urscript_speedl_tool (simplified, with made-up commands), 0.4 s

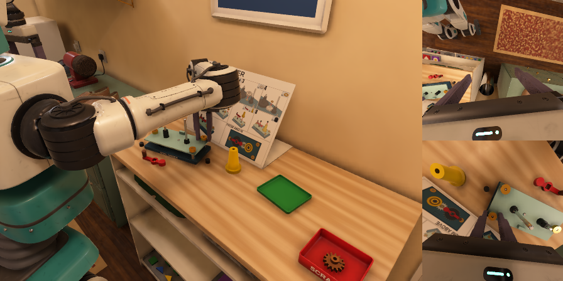R -46 552 877, 0 100 0, -98 0 22, 31. L -630 321 949, 0 100 0, -89 0 46, 128. Base. Camera 1454, -2 54 84, 100 3 0

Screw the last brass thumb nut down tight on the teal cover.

right: speedl(in_tool([0.000, 0.001, 0.000, 0.00, 0.00, -0.01]), a=5)
right: rq_move(254)
left: speedl(in_tool([0.000, 0.000, 0.000, 0.00, 0.00, 0.00]), a=5)
left: rq_move(0)
set_base([0.000, 0.000, 0.000])
